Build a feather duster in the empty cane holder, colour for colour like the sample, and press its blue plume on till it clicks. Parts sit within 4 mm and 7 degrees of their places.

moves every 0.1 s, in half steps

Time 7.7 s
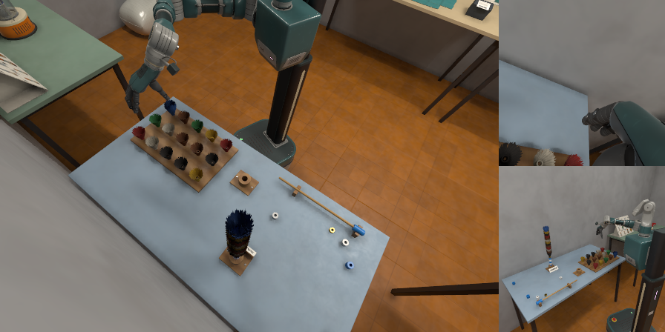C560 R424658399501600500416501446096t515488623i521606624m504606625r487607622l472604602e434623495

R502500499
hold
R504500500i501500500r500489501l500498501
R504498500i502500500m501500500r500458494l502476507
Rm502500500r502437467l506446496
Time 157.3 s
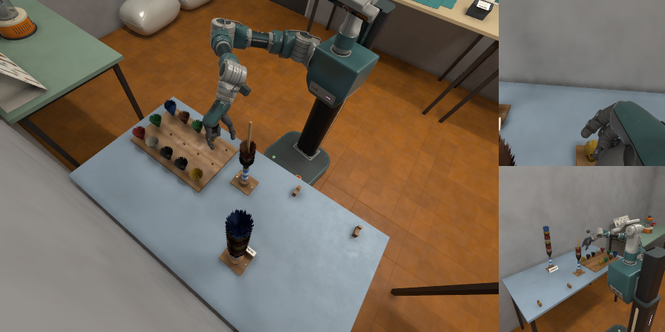C560 R489667368526589462416501445045t515506625i515587626m506544574r490540566l478539559e484640481

R412572513500516503500
R414576510500516503500
R414576510499516502500e498530509
R414576507500514500500
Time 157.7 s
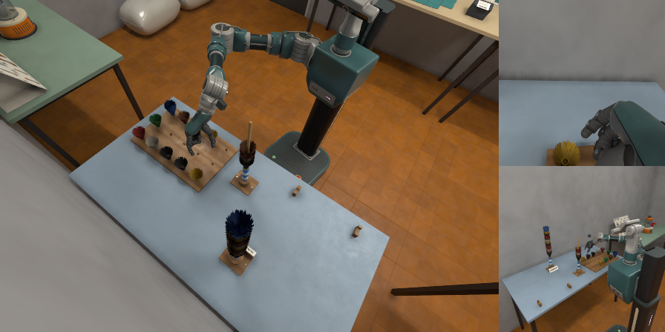C560 R467685371520589460410501456045t515506625i515587626m506544574r490540566l478539559e484647484

R415574506500514500500
R417576504499514502500
R419574504499516502500
R435560501499514502500
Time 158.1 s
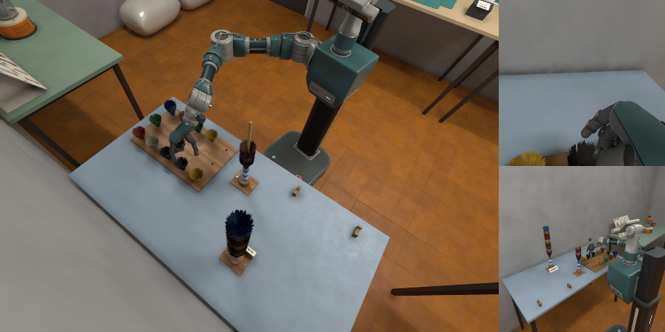C560 R449701372517589458406501465045t515506625i515587626m506544574r490540566l478539559e484654483

R453544502500510503500
R476522500
hold
R503498500
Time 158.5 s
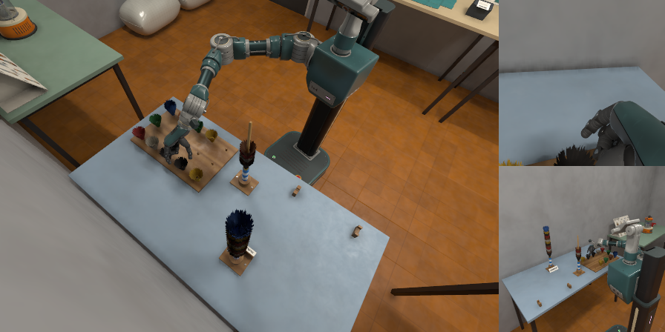C560 R444705372514589457405500468045t515506625i515587626m506544574r490540566l478539559e484656481

hold
R502500501
R502510501
R502522501
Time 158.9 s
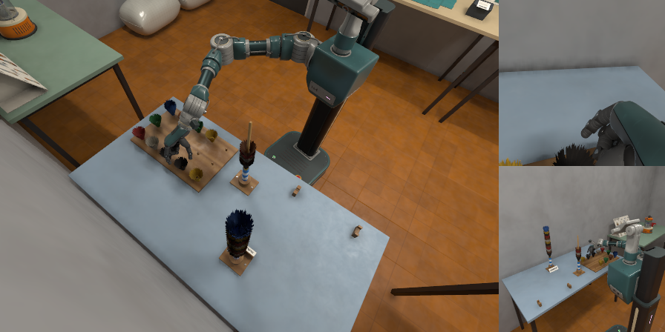C560 R444707372514589457405500468045t515506625i515587626m506544574r490540566l478539559e484657481

R503530500
R503528500498500499500
R503516500
hold
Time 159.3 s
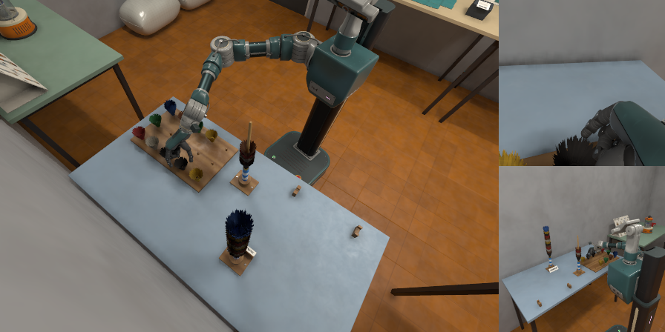C560 R444712372515589457405500468045t515506625i515587626m506544574r490540566l478539559e484659480

hold
Ri500499500
Rt500505500i500493500
Rt500509500i500490500
Rt500509500
hold
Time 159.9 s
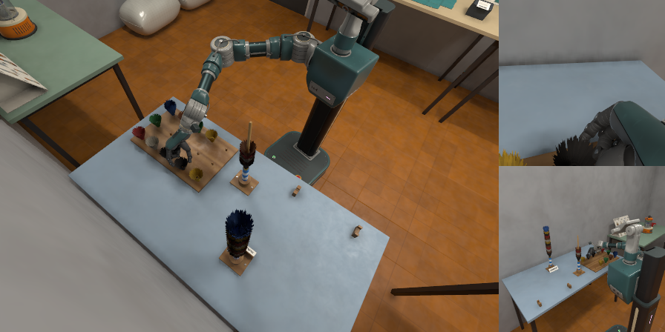C560 R444712372515589457405500468033t515513625i515579626m506544574r490540566l478539559e484659480

Rt500499499i500496499m500500499r500500499
R503494500m500500497r500501498l501500498
R503476500t500502499i500495499r500500497
R507454501m500500497r500500497l500500498
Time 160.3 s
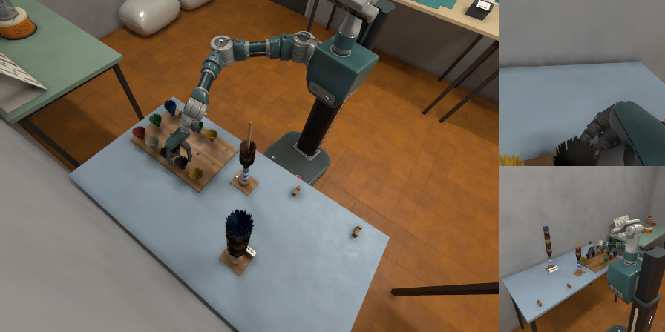C560 R444709372515589457405500468033t515512624i515577625m506544572r490540563l479539557e484659481

R527430500500496500500t501505500r500501498
R548414500500492500500m500500498l500500499
R559404499502490501500
R562402499502490501500
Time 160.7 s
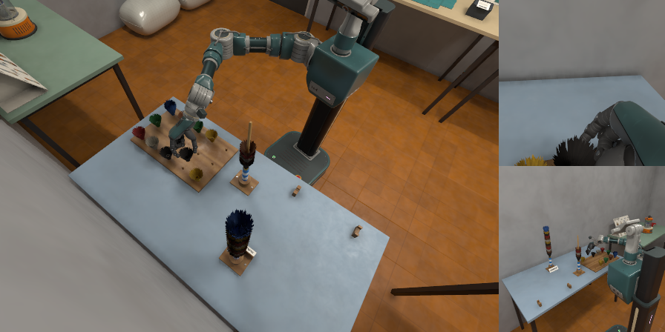C560 R454691372516589458407500463033t515513624i515577625m506544569r490541562l479539556e484652483

R564404497500490500500e500456506
R565404496500488500500e502456501
R562402496500488500500e504454495
R564404497501490498500e505458494
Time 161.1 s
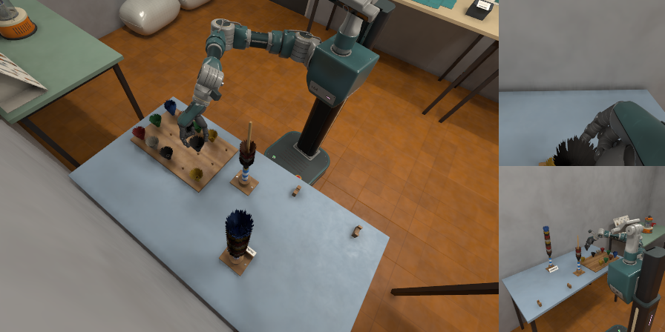C560 R465673371519589459410500457033t515513624i515577625m506544569r490541562l479539556e484643484

R565402496501490498500e505462491
R563402494500488500500e506460487
R563404494500488500500
R563402494500490500500t499503500i501496500
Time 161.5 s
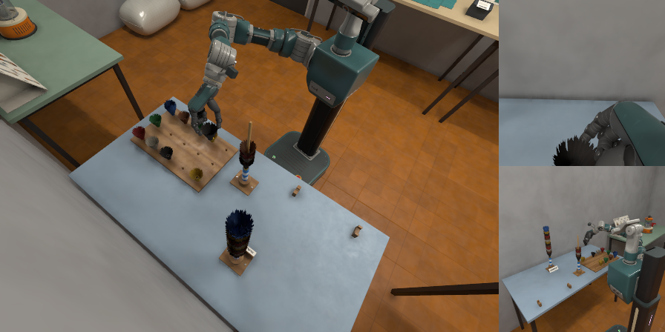C560 R480650370523589460414500450033t515513624i515577625m506544569r490541562l479539556e485634482

R563402494500490500500
R563404492500490500500
R563404492500490500500
R563404492500490500500
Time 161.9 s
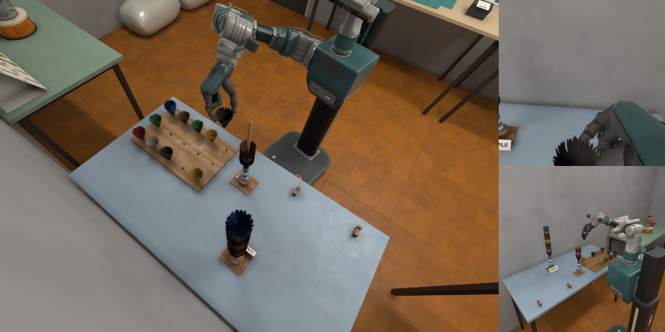C560 R492630368526589462417500444033t514512624i515577625m506544569r490541562l479539556e488624476

R562406490500490500500
R559412490500490500500
R548430491500492500500
R532450494500494500500
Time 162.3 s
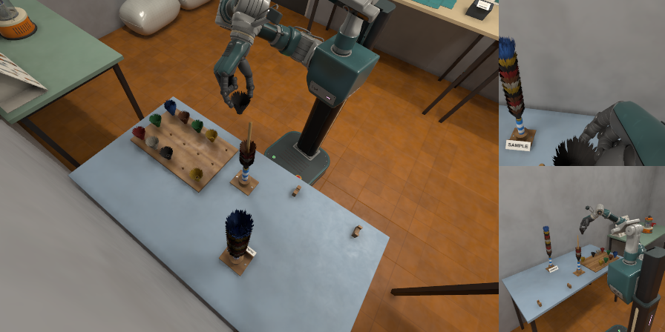C560 R503614366528589464421500439033t514512624i515577625m506544569r490541562l479539556e493615469

R517474496
hold
hold
R518504479503500497500t501504500
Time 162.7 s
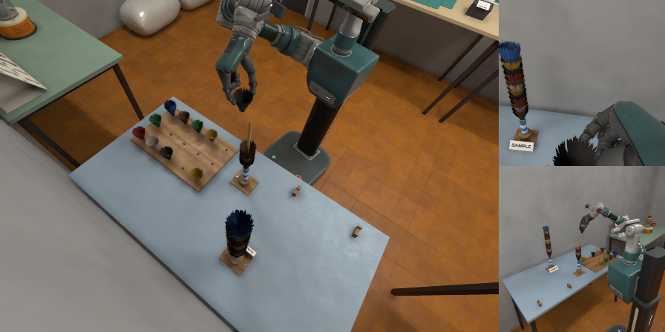C560 R504612366529589464422500438033t514512624i515577625m506544569r490541562l479539556e494613468

R533508462504500495500
R535510457504500495500
R525508469504500495500
R515508483
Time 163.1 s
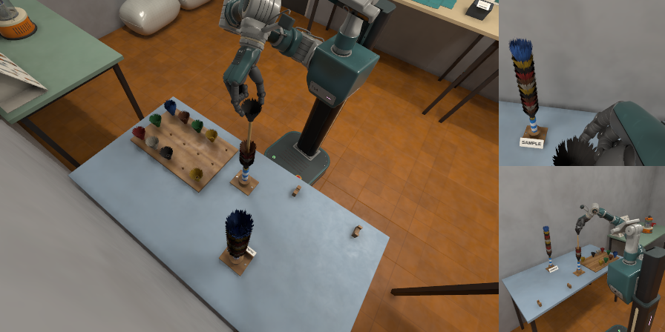C560 R510614358532589467422505438033t515512624i515577625m506544569r490541562l479539556e497612460

R505508494
R501508498
R501508498
R504508498
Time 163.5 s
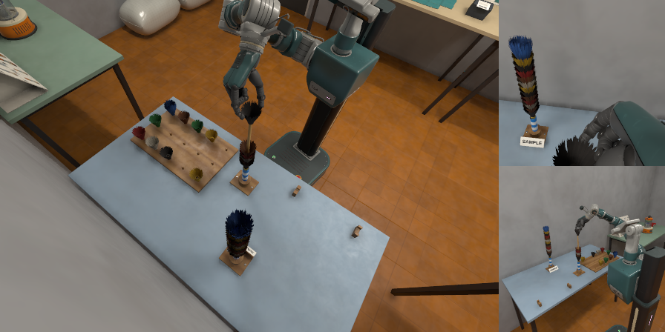C560 R510616357532589467422505438033t515512624i515577625m506544569r490541562l479539556e497612460

R504512498
R503526500
R503544500
R502566501e481528518
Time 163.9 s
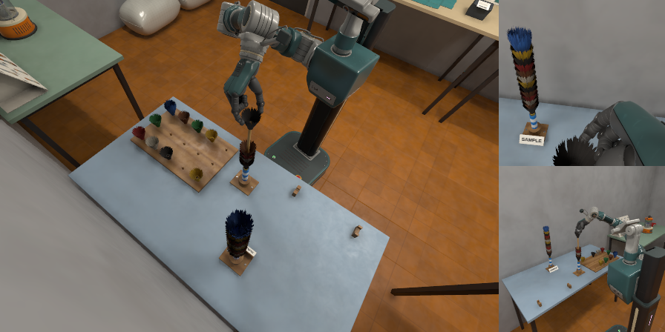C560 R510623357532589467422505438033t515512624i515577625m506544569r490541562l479539556e495615461

R503580500
R504590501
R503594500
R503588500
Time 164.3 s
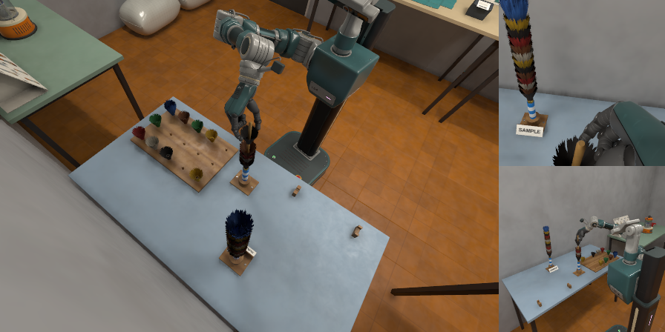C560 R510642357532589467422505438033t515512624i515577625m506544569r490541562l479539556e491623464

R503578500
R503560500
R503540500t501503500i500497500
R504518501t500501500i500499500
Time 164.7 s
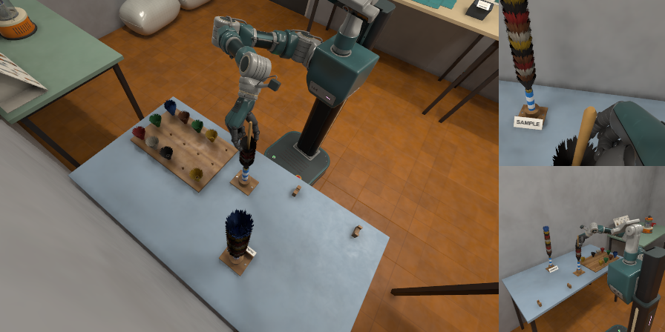C560 R510653357532589467422505438033t515512624i515577625m506544569r490541562l479539556e489629466

Rt500499500i500501500
R503500500t500498500i500501500
Rt500498500i500502500
Rt500497500i500502500
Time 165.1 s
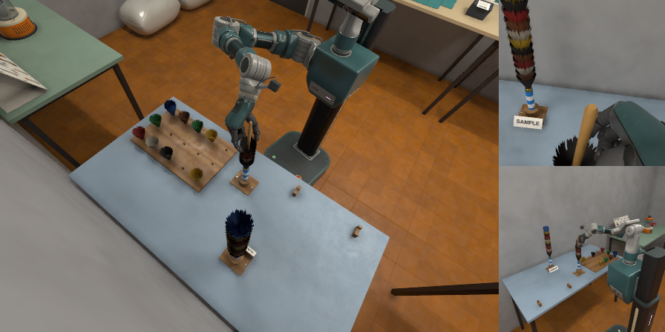C560 R510653357532589467422505438036t515510624i515579625m506544569r490541562l479539556e488630466

Rt500495500i500507500m500500501r500500501l500500501
Rt500497500i500507500m500500503r500500502l500500502
Rm500500504
Rr500500502l500500502
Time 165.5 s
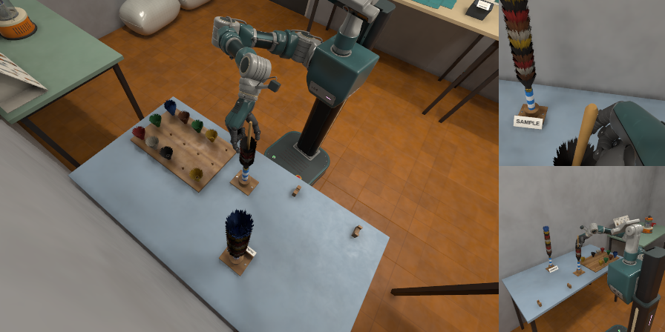C560 R510653357532589467422505438043t515507624i515586625m506544573r490541564l478539558e488630466

Rm500500502
Rr500499502
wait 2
R491492516t500499500i500501500
R475488531499502502500
